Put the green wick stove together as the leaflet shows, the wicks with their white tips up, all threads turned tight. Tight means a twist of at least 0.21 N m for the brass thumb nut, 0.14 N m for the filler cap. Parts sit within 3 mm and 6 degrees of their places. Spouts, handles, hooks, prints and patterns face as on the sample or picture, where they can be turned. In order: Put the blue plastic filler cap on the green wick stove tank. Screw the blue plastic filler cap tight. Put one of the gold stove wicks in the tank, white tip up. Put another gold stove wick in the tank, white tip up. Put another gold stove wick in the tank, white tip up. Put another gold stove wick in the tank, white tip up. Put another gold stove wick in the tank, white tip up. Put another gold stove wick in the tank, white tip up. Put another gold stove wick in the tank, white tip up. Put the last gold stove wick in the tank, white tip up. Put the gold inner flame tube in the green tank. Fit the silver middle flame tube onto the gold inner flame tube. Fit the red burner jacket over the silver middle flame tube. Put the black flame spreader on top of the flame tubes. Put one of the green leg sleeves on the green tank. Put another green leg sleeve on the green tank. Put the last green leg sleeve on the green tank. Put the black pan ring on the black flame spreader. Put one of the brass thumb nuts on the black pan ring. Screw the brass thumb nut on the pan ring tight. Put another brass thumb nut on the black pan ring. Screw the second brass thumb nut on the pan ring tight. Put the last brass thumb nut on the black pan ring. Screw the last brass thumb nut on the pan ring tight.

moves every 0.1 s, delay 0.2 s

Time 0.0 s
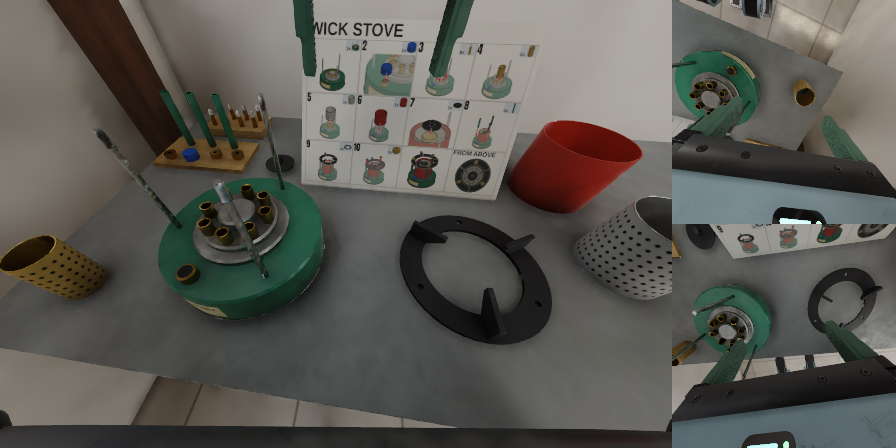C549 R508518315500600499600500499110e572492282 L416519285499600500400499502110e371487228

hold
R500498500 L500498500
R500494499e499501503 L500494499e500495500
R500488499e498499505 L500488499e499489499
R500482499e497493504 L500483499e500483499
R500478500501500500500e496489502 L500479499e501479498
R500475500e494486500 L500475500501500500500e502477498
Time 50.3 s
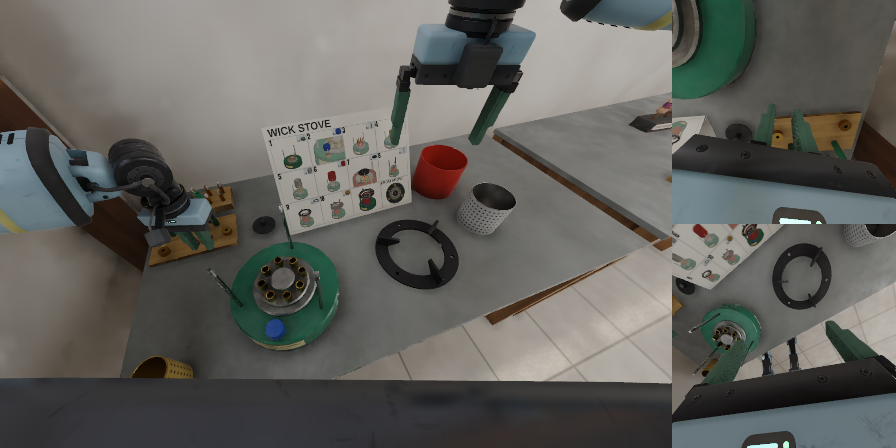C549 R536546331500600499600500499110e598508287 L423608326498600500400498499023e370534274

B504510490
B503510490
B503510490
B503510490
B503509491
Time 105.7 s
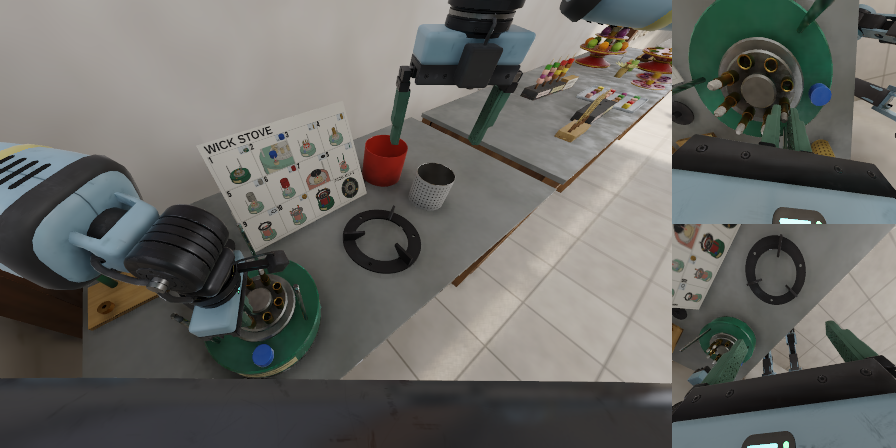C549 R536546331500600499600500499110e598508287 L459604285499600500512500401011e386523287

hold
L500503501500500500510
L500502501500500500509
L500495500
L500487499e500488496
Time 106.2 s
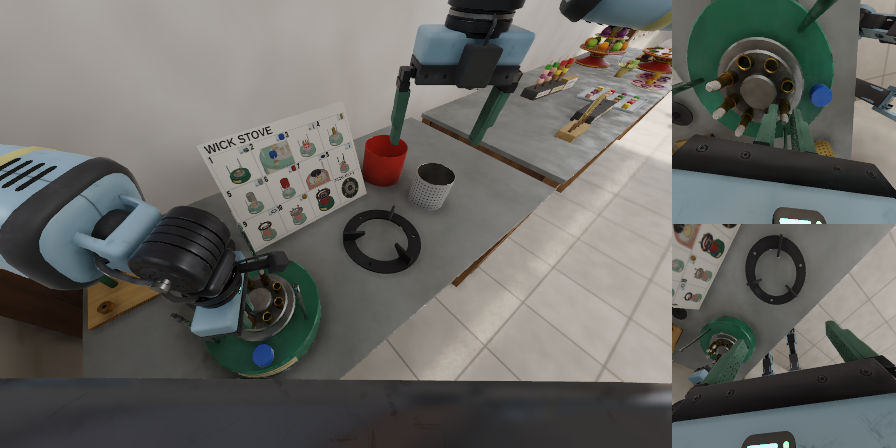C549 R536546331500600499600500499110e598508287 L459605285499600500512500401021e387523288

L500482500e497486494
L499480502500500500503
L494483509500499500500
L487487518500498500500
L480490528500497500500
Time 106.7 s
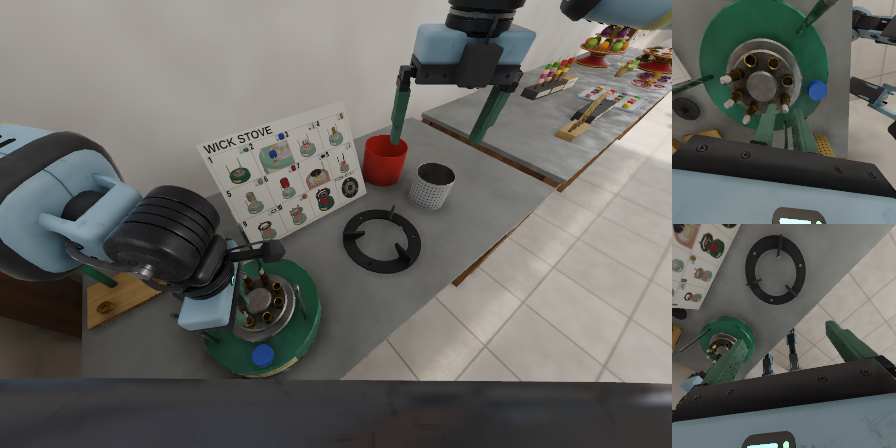C549 R536545331500600499600500499110e598508287 L458596286499600500512500401023e385519285

L474492536500496500500
L470494539500495500500e482503483
L467497538500495500500e485504485
L465499538501496500500e485508486
L463502536501496500500e488508488
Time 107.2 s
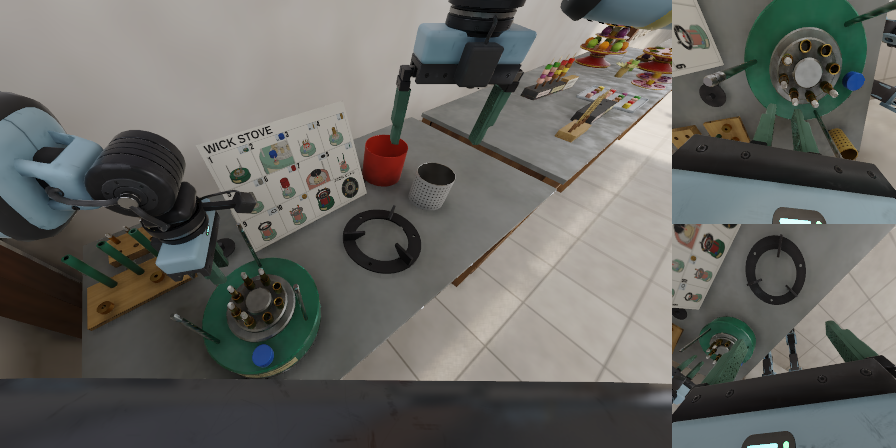C549 R536545331500600499600500499110e598508287 L445592303499600500519500402023e376520277

L461505534501495500500e491506490
L461505533501494500500e492508492
L461506532500494501500e494508495
L460508531500494501500e496507497
L459509530501495500500
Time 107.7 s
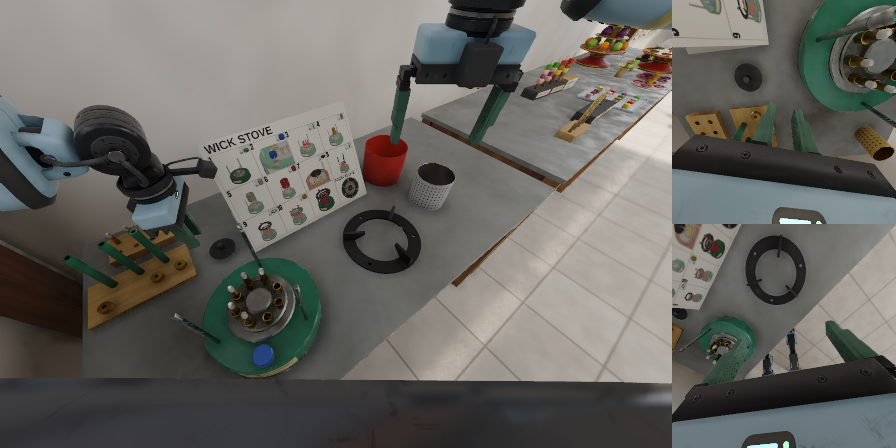C549 R536546331500600499600500499110e598508287 L425594322500600500529500404023e370524271

L458510529501495500500
L458511527501495500500
L458513526501495501500
L457514525501494501500
L457515524501495500500e505506509
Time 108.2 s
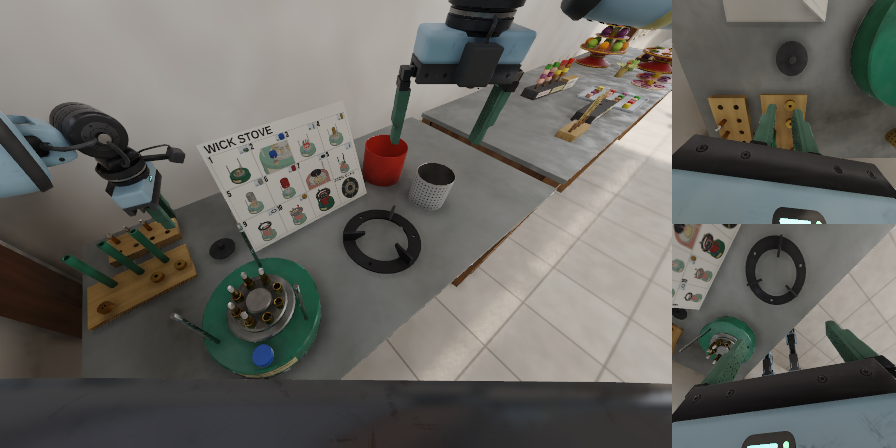C549 R536545331500600499600500499110e598508287 L402599338500600500538500407023e368529270

L457516522500495500500
L457517520500495501500
L457519518501496501500
L460519516501496500500
L466517513501496500500
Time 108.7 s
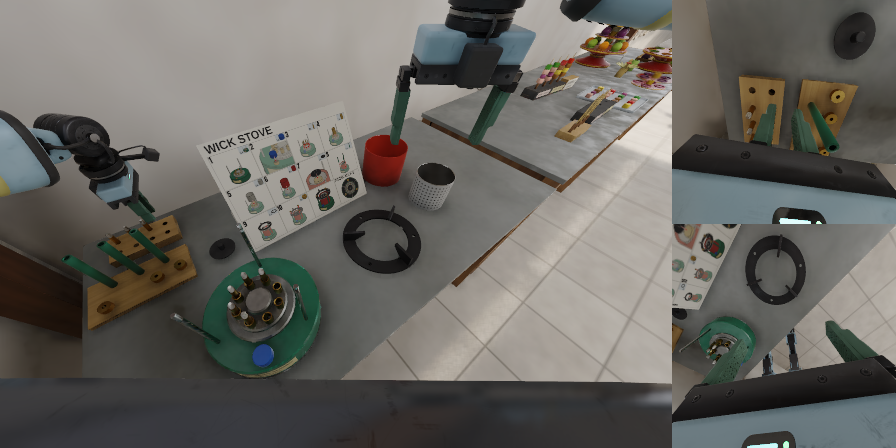C549 R536546331500600499600500499110e598508287 L378608351499600500547500412023e371534275

L473513510
L482509506501499501500
L489505503500499501500
L496502502500499500500
hold
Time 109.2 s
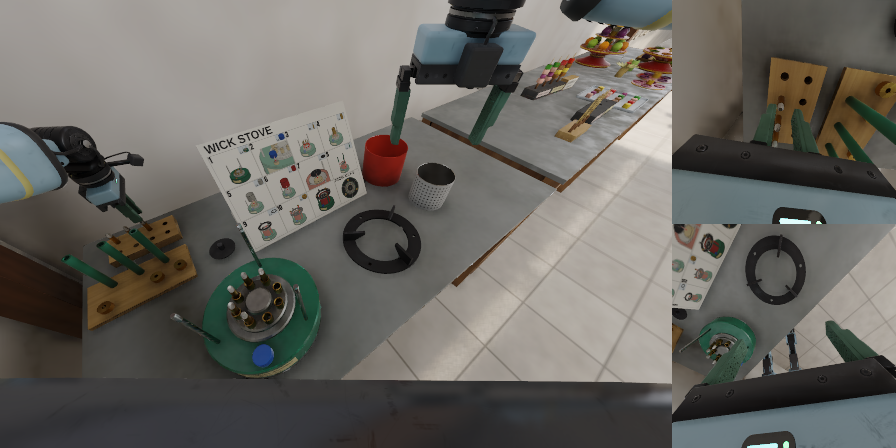C549 R536546331500600499600500499110e598508287 L363615356499600501551501414023e376541281

hold
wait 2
L499505500
L499510501
L500515501
L500516500
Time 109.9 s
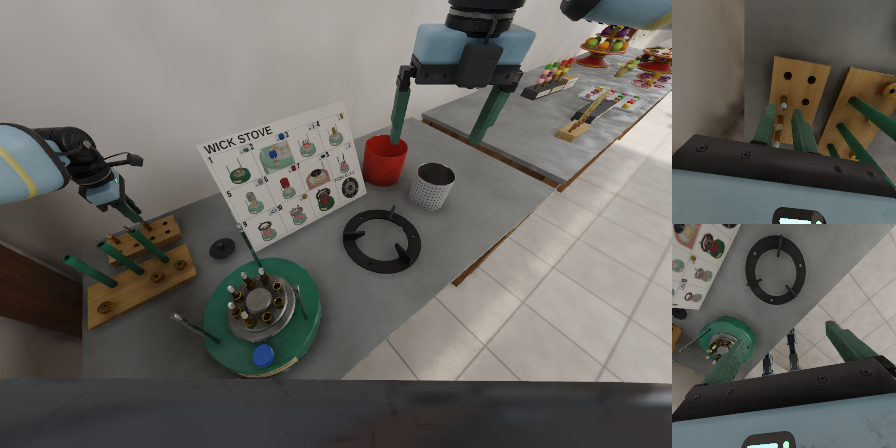C549 R536546331500600499600500499110e598508287 L362616356499600501551501414023e377543282

L500514500
L500509500
L500504500
hold
hold
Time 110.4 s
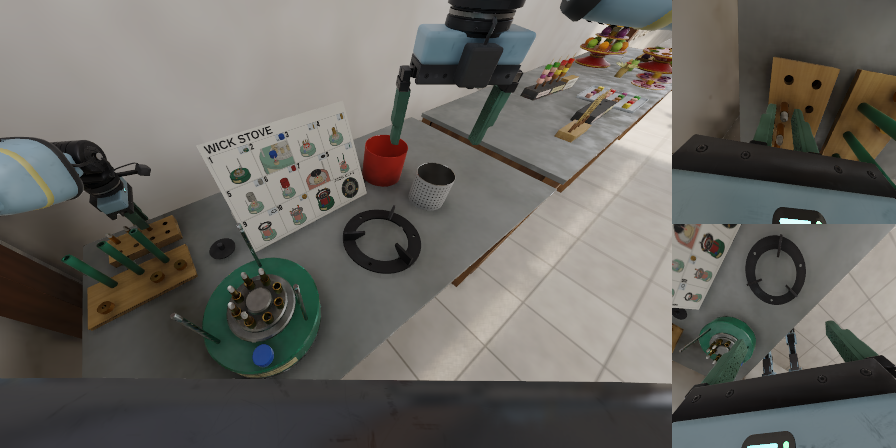C549 R536546331500600499600500499110e598508287 L362623357499600501551501414023e379547284

L500501500500500501483
hold
L500500500500500500500
hold
hold
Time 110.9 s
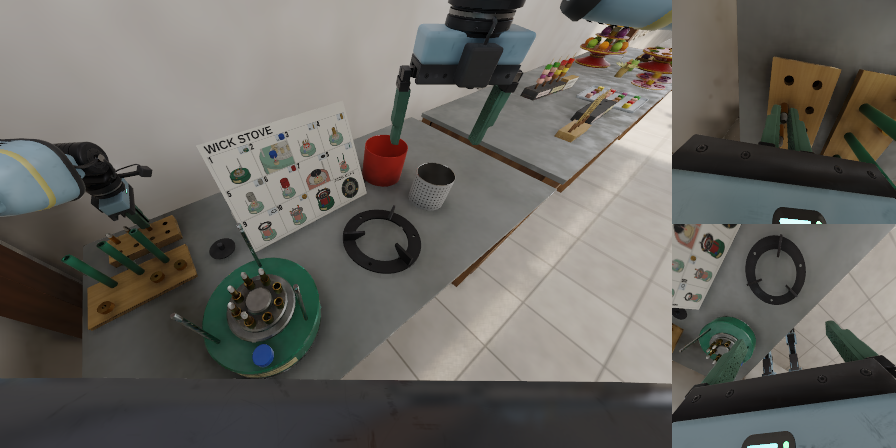C549 R536546331500600499600500499110e598508287 L362624357498600501551501414011e379547284

hold
L499493500
L500485500
L500475500
L502468499
L509465494
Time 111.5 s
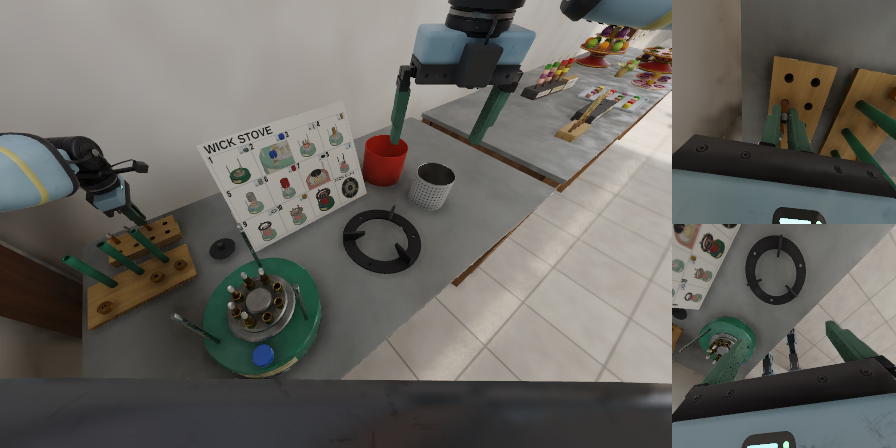C549 R536546331500600499600500499110e598508287 L362619356499600501551501414011e378545283

L518466488e485475483
L529469481e483475478
L537473476
L541477473499500499500
L542480472
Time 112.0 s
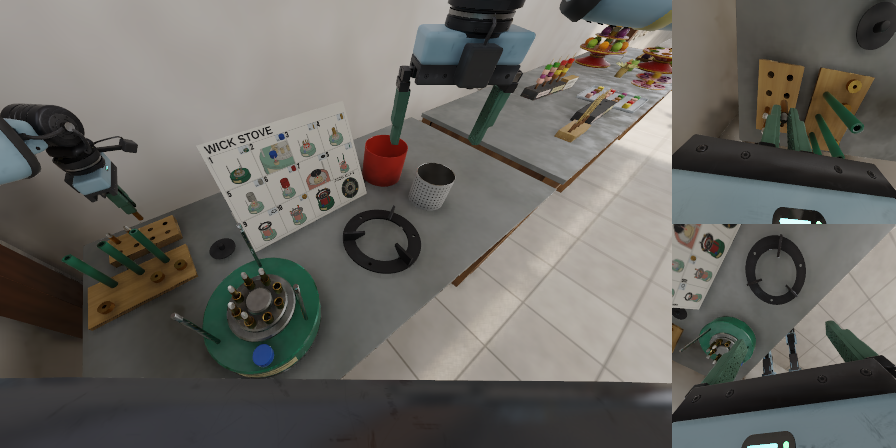C549 R536546331500600499600500499110e598508287 L372602350498600501551502414011e371534275

L543483472
L544486471
L545487471e496492490
L546488471e499491495
L546490471e502492500
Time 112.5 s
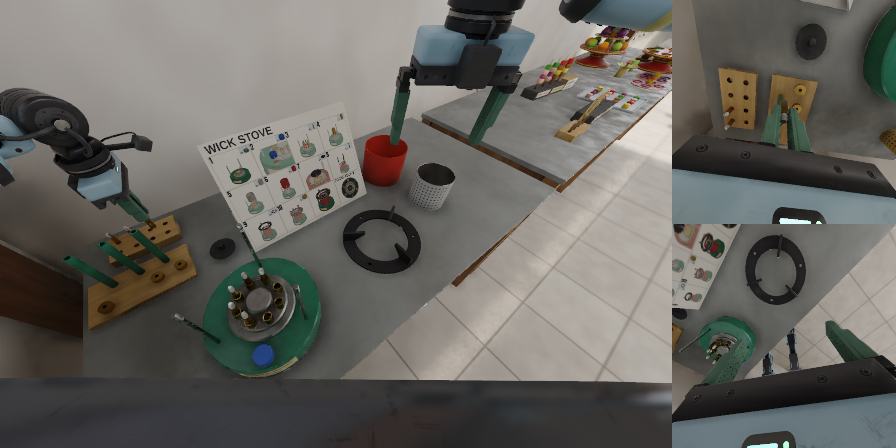C549 R536546331500600499600500499110e598508287 L395592335499600501551502414011e364528265

L545491471499500500500
L545493470
L546493470
L547494470
L546495471e513486514
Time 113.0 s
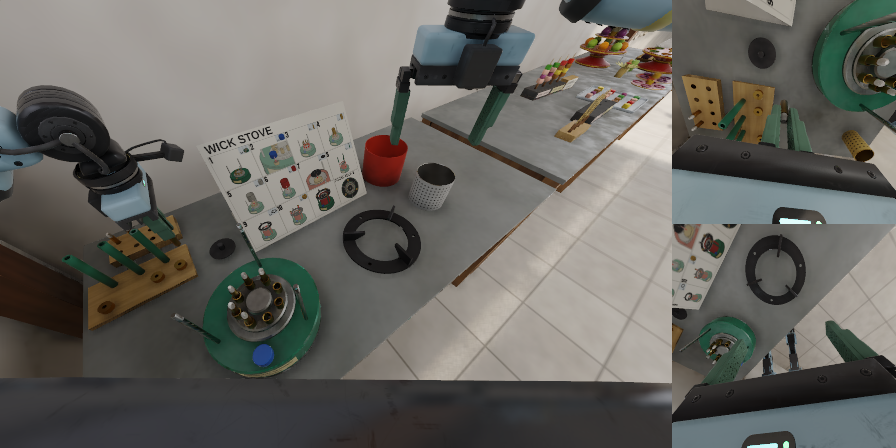C549 R536546331500600499600500499110e598508287 L420587318498600501551502414011e365524264

L545496471e517484517
L545498471e520485520
L545501471
L545505470
L544510471
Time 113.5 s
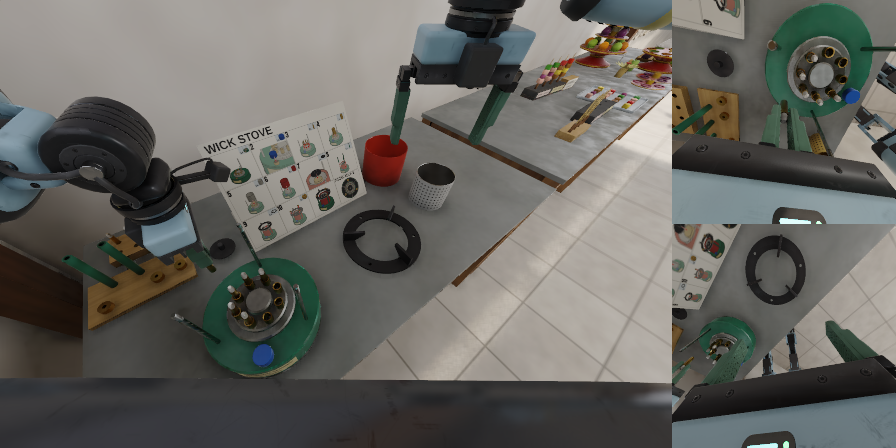C549 R536546331500600499600500499110e598508287 L444585302498600501551502414011e373517272

L541515474499500500500e537491529
L531519480
L521522487
L510519494
L503513498
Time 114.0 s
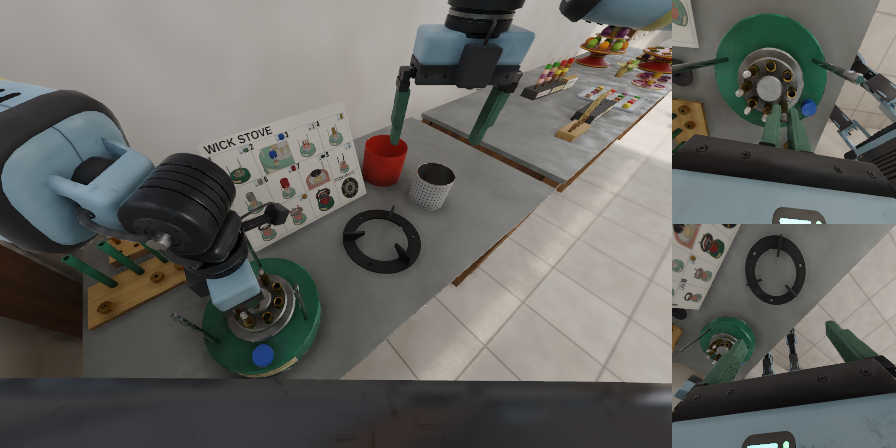C549 R536546331500600499600500499110e598508287 L465592288498600501551501414011e391512287

hold
L499502500
hold
L500500500
hold
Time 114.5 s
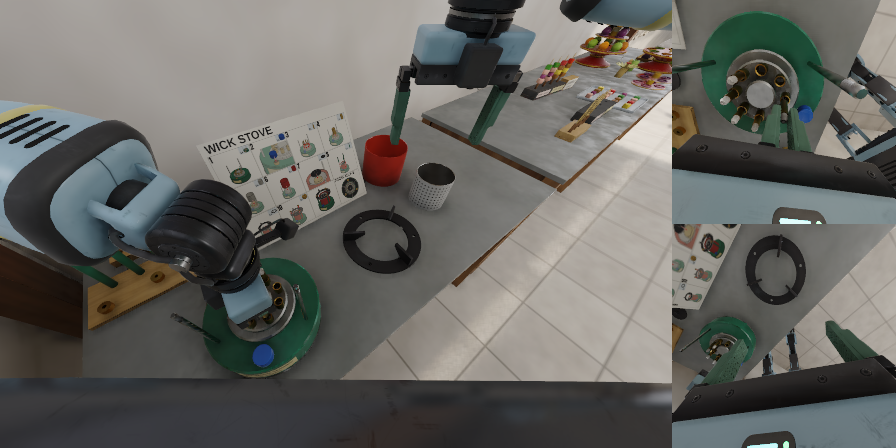C549 R536546331500600499600500499110e598508287 L466597287499600501551501414011e395515290

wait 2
L500502500
L501503499
L501505499
L500505499
L500506500
L500506500
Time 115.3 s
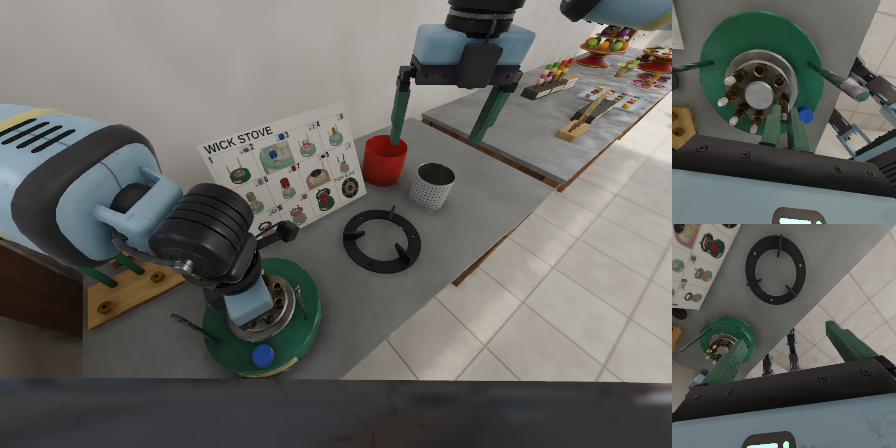C549 R536546331500600499600500499110e598508287 L467598287499600501551501414011e395516291

L500506500
L500506500
L500507500
L500507500
L500507500
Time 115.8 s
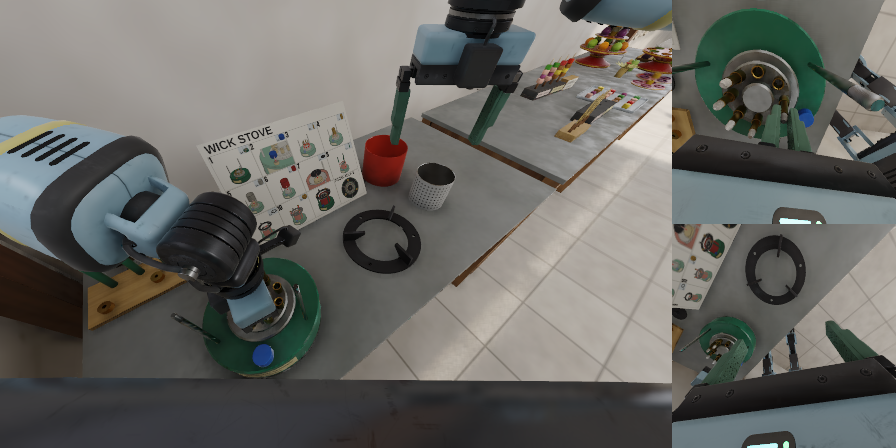C549 R536546331500600499600500499110e598508287 L467601287499600501551501414011e396518292

L500507500
L500508500
L500506500
hold
L499504500
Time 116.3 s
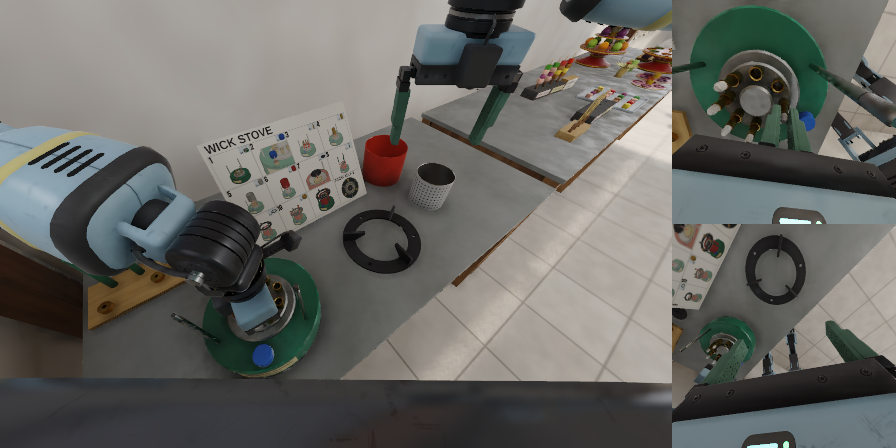C549 R536546331500600499600500499110e598508287 L467604287499600501551501414011e396520293

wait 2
L499503500500500500510
L499502500500500500509
L500496500
L499489500e499490496
L499481500
L498479502500500500503
L490482510500499500500
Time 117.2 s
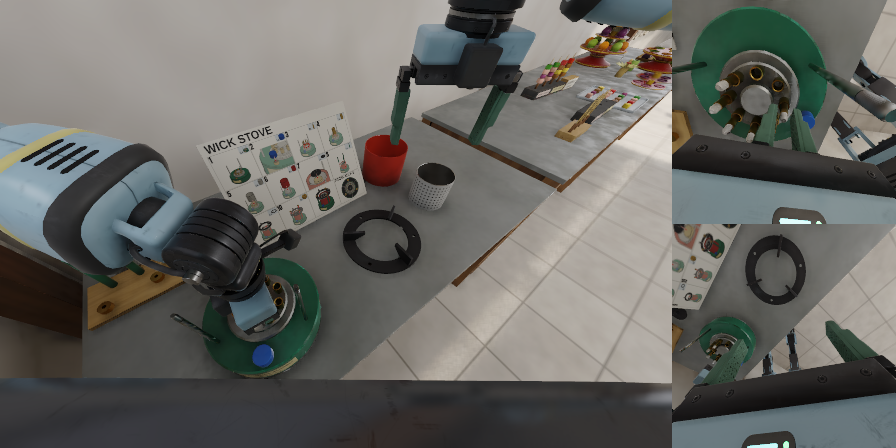C549 R536546331500600499600500499110e598508287 L467602287499600501551501414020e396518292

L481487520500498500500
L472490530500497500500
L465491536500497500500
L461493537500497500500e472504477
L459496536500497500500
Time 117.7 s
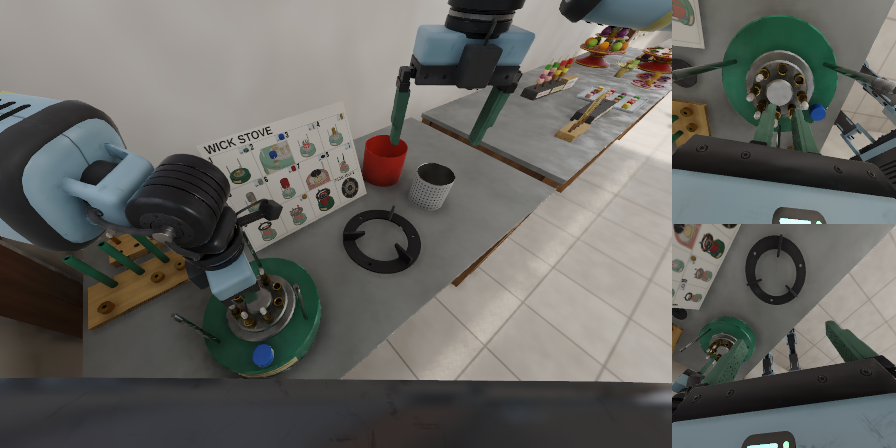C549 R536546331500600499600500499110e598508287 L459593295499600501554501416023e386516285

L458498534500496500500
L456501532500496500500
L454503531501496500500
L454504530501496501500e487507486
L454505528501496501500e490507489
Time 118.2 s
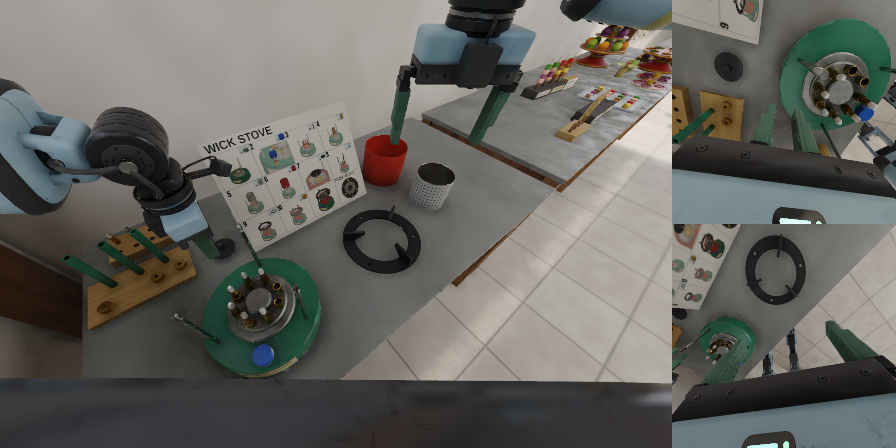C549 R536546331500600499600500499110e598508287 L437591314500600500559500419023e373521274

L454506527501496500500e492507491
L453507527501496500500
L452508526500496500500
L452508525500496500500
L452510524501495501500
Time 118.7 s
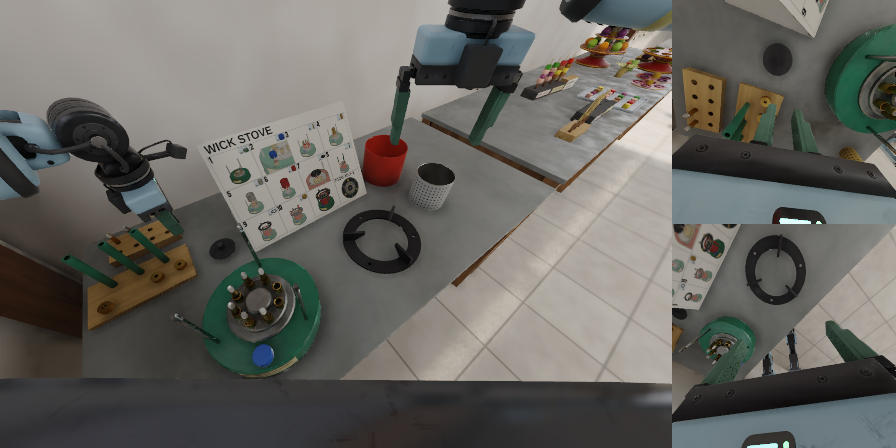C549 R536546331500600499600500499110e598508287 L411594330500600501565501424023e367525268

L452512522501496501500
L451513520501497500500e502507506
L451515519501497500500e504506507
L451517516501497501500
L452519513500496501500
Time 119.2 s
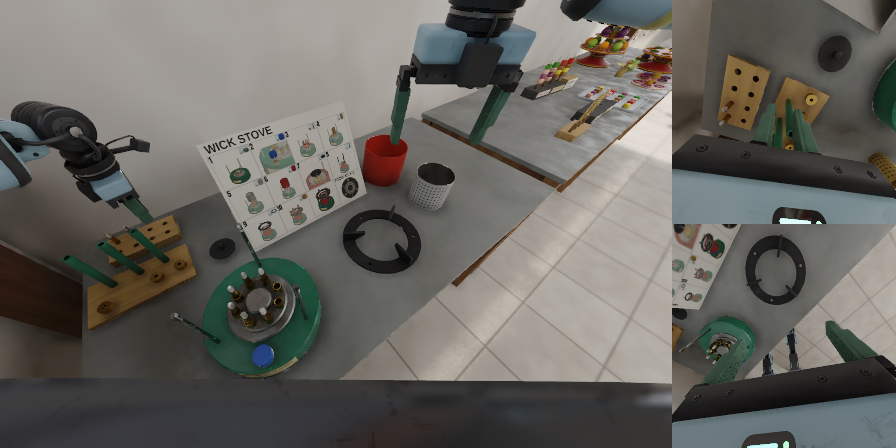C549 R536546331500600499600500499110e598508287 L384600343500600501570501429023e367530269

L454520511500496500500
L462521509501497500500
L471520507
L483515504501499501500
L493511502
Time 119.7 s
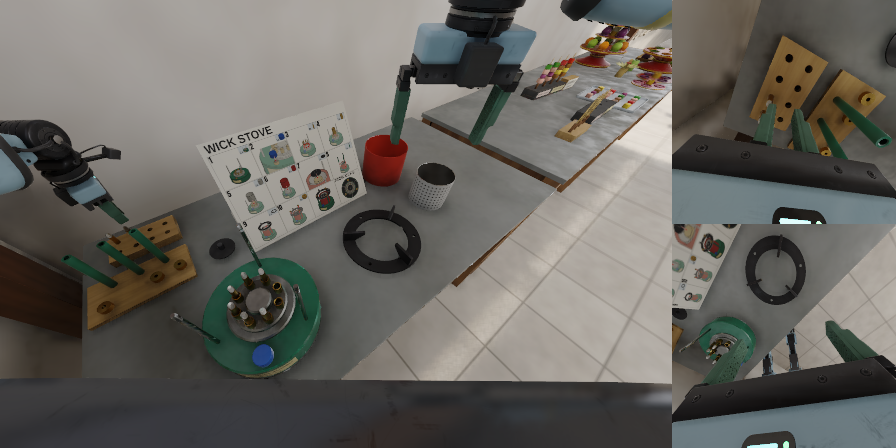C549 R536545331500600499600500499110e598508287 L359610350500600501575501434023e371537275

L498506501
hold
hold
hold
hold
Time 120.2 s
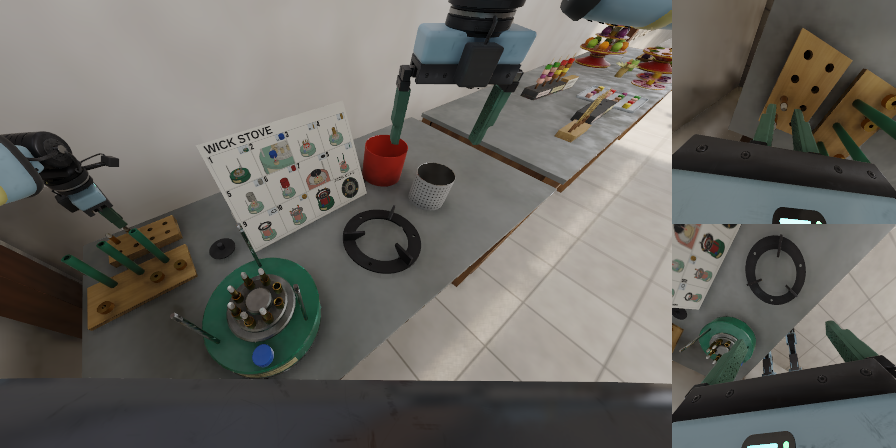C549 R536545331500600499600500499110e598508287 L354615351499600501575502434023e373541277

L499505500499500500500
L499510500
L500515500
L499516500
L500514499
L500510500
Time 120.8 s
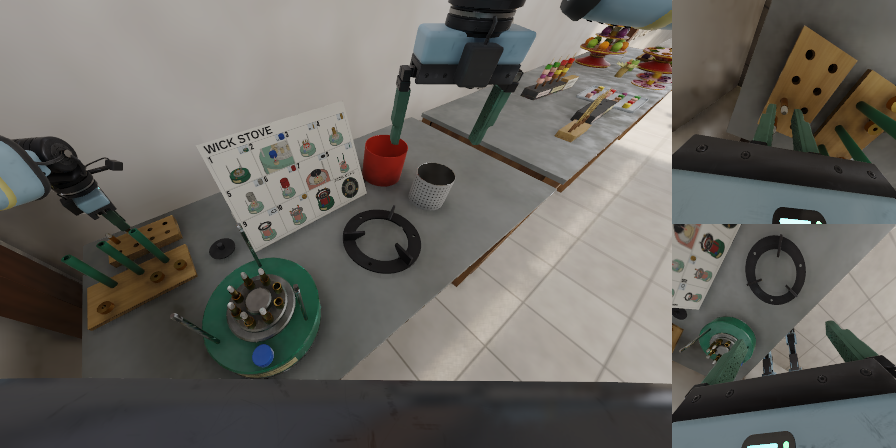C549 R536546331500600499600500499110e598508287 L354619351499600501575501434023e374543279

L500505500
L500502500
hold
L500500500500500500483
hold
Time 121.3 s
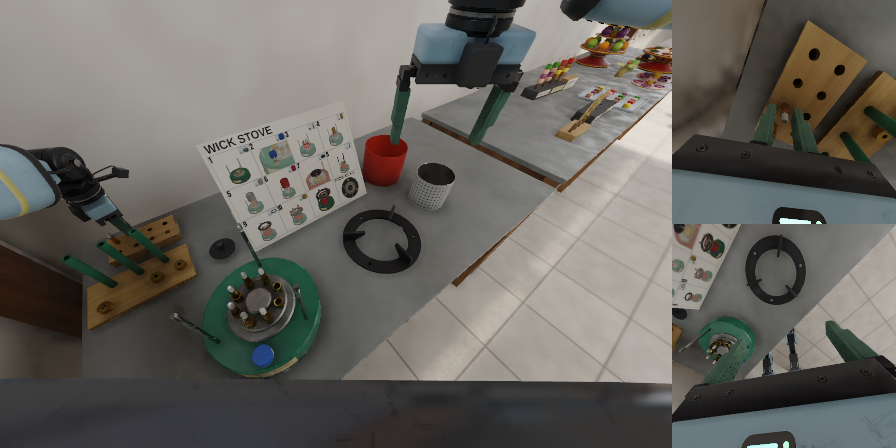C549 R536545331500600499600500499110e598508287 L354624351499600501575501434023e375546279

hold
hold
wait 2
L500493500
L500486500
L501482500
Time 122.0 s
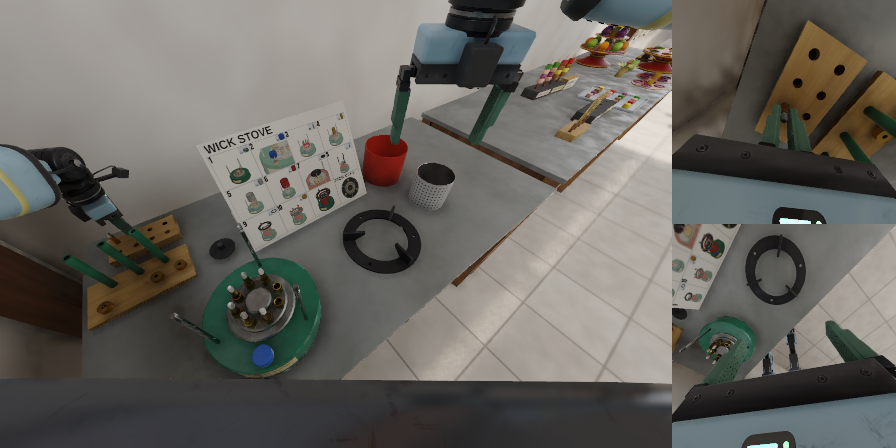C549 R536545331500600499600500499110e598508287 L354624351499600501575501434011e375546280

L505481499
L515480497500501500500
L527479496500503500500e492479489
L538477494499504500500e493480489
L545475493499505500500e494482489
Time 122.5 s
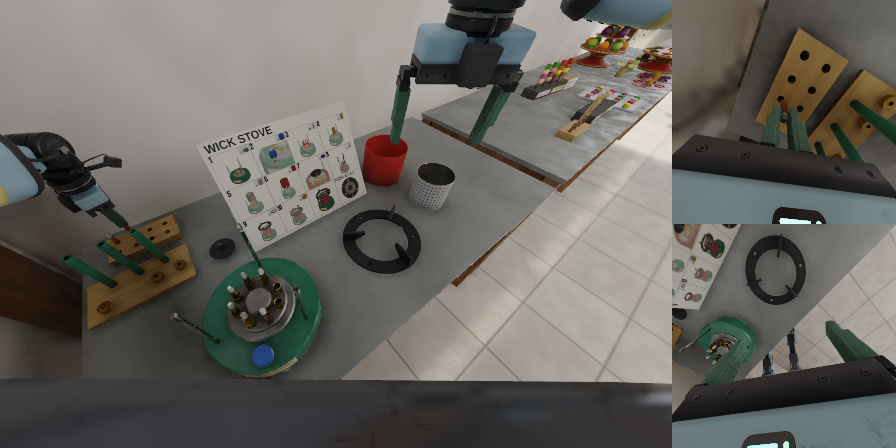C549 R536546331500600499600500499110e598508287 L357614350499600501575501434011e372540276

L547476491499505500500e495485490
L548478489499504499500e497486494
L548480487499504499500e497488494
L547481485500505500500e499489494
L547482483500505500500e500488496
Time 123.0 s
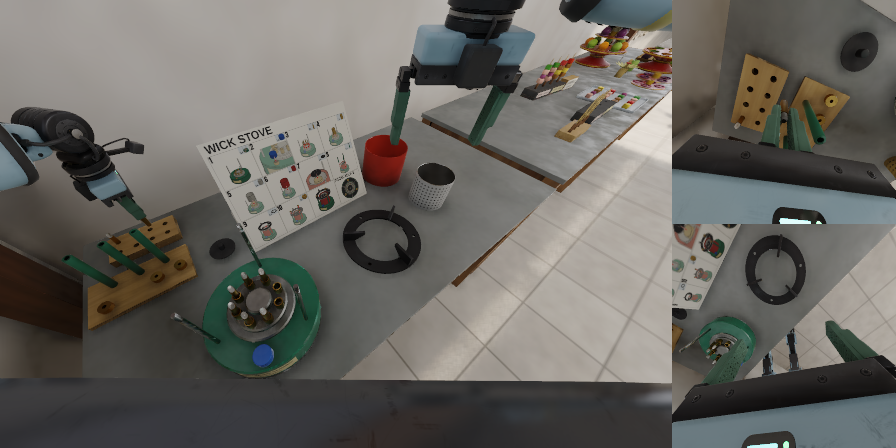C549 R536546331500600499600500499110e598508287 L381602346498600500569501428011e369530271

L547484481499506499500e502491500
L548484481499506499500e504489502
L547487479499506500500
L547487478500506500500
L548488477499506500500
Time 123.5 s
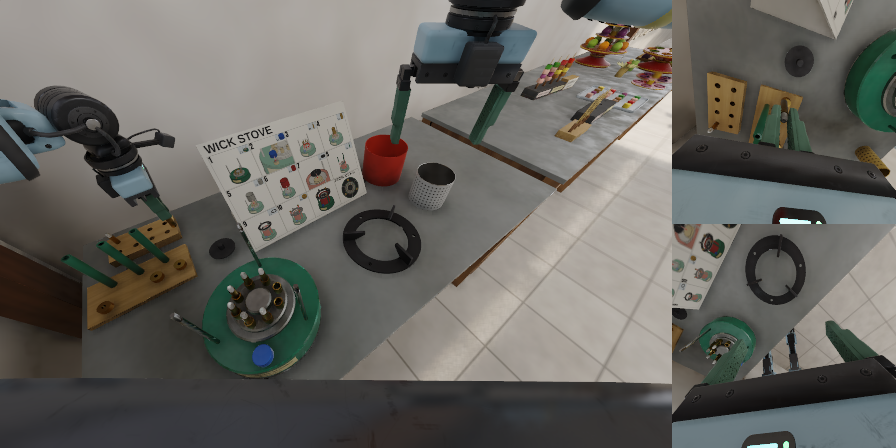C549 R536545331500600499600500499110e598508287 L407592336499600501561501421011e369524270

L547488477499506499500
L546489476500506499500e512486509
L546490475500506500500e515484511
L546491474499506500500e518486514
L545493472499505500500e519489515
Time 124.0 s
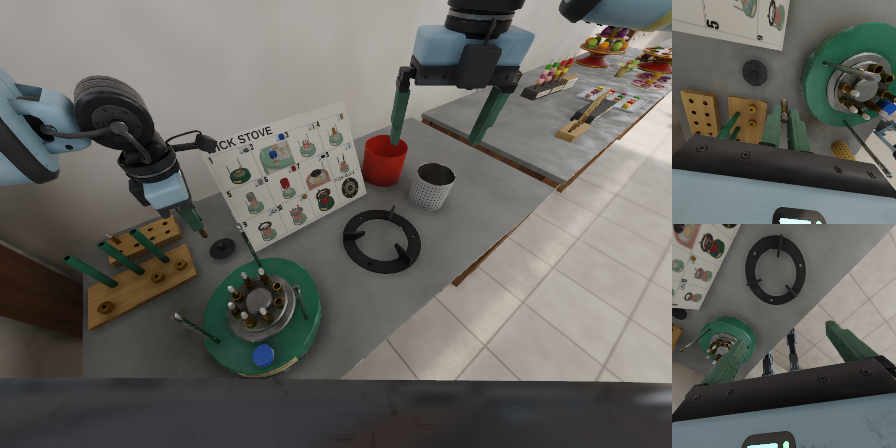C549 R536546331500600499600500499110e598508287 L432586323499600501552501415011e374519274

L543495470500504500500e522488515
L542499467500505500500e524487515
L541503466499505499500e526489516
L536512468499505499500
L531520472500505500500
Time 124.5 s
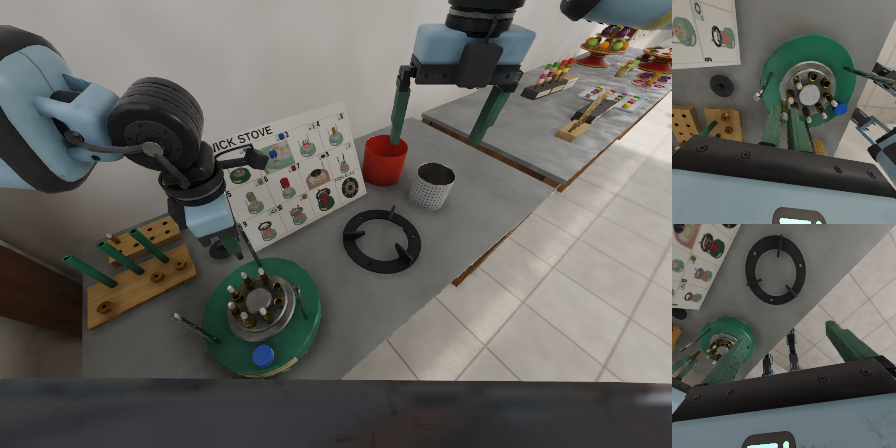C549 R536546331500600499600500499110e598508287 L457582307498600501543502410011e386511282

L521526481
L512527490
L504522495
L501514499
L500506500
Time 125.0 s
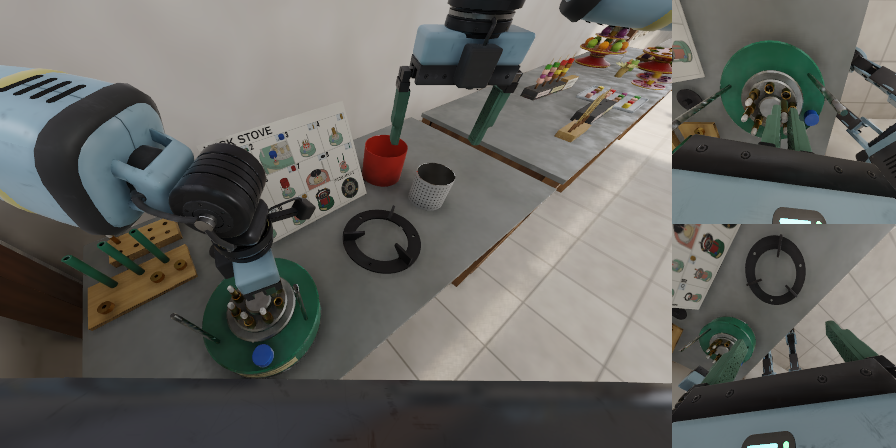C549 R536546331500600499600500499110e598508287 L471593294498600501537501407011e399512292

L500502500
hold
hold
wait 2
L499502501
L499504501
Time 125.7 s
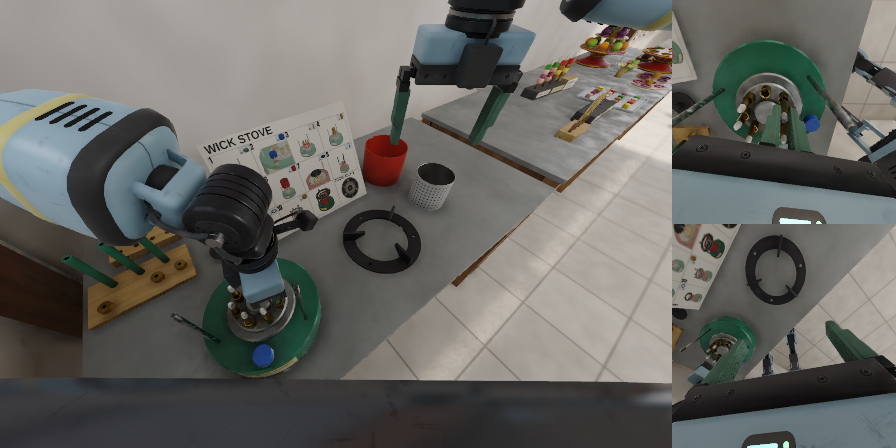C549 R536546331500600499600500499110e598508287 L471597294499600501538501407011e400515293

L500506501
L500506500
L500506500e502499501
L499506500
L499506500
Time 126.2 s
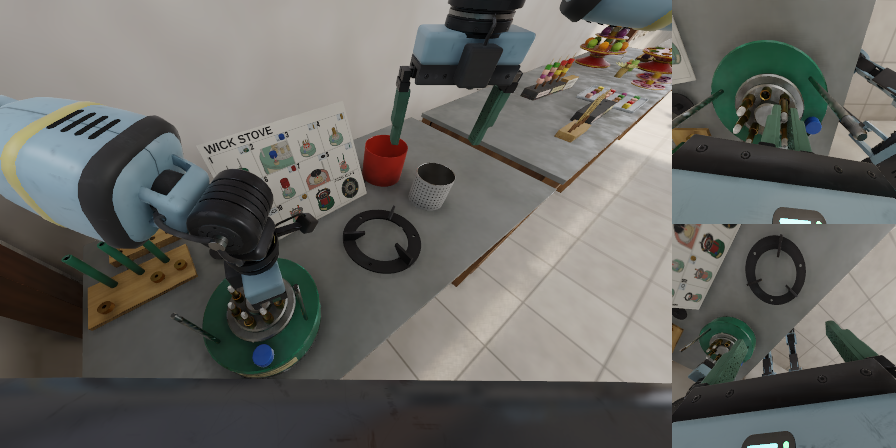C549 R536546331500600499600500499110e598508287 L471599294499600501537501407011e400516293

L499506500
L499507500
L500507500
L500507500
L499507500
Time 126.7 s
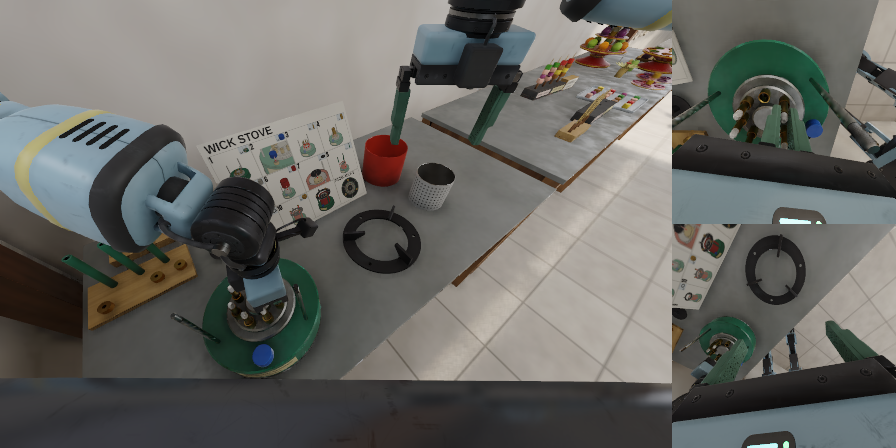C549 R536546331500600499600500499110e598508287 L471602294499600501537501407011e400517294

L499507500
L499506500
hold
hold
L499504501500500500510
